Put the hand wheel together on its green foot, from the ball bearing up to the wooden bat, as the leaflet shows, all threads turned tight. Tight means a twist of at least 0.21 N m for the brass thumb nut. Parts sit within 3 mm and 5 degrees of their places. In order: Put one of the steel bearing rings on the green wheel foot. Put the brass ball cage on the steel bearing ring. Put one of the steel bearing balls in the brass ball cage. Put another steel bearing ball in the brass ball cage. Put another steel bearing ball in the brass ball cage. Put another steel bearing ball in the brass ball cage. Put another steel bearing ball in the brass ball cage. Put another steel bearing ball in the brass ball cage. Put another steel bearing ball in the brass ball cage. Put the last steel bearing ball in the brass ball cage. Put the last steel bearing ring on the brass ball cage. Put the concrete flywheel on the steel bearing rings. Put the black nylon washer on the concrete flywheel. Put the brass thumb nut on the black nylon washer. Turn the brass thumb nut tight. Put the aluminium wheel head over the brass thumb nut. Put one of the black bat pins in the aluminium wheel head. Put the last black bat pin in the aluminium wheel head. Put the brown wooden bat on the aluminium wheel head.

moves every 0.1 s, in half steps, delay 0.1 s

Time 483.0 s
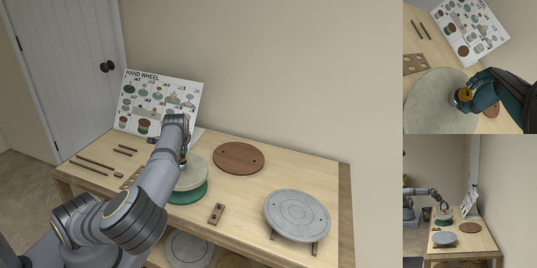C533 R485639418500600500503500600040t513513604i518566605m503566605e477594314

R501502502501368502500e553538578
R501498502500368500500e539514595
R501498502500368500500e530504608
R501498502500370500500e521498617
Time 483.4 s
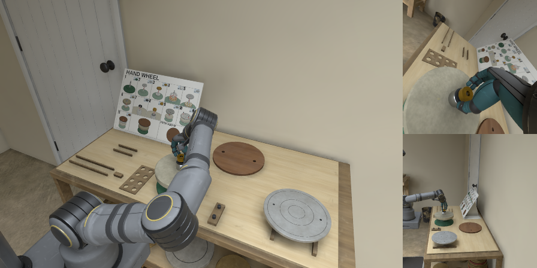C533 R485640418500600500431500572040t513513604i518566605m503566605e488604326

R501498502498370501500e505488620
R500498500498372501500e489476618
R500496500499382498500e479472604
R500496500499400498500e475472583
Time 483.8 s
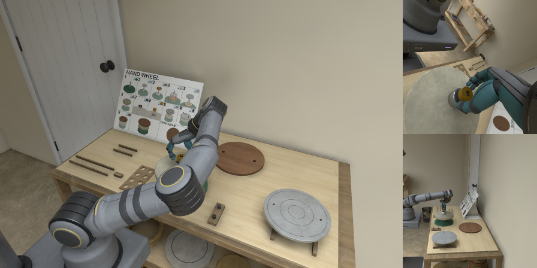C533 R485640418500600500400500501040t513513604i518566605m503566605e491603347

R500496500499436498500
hold
R502498499499492498500
hold
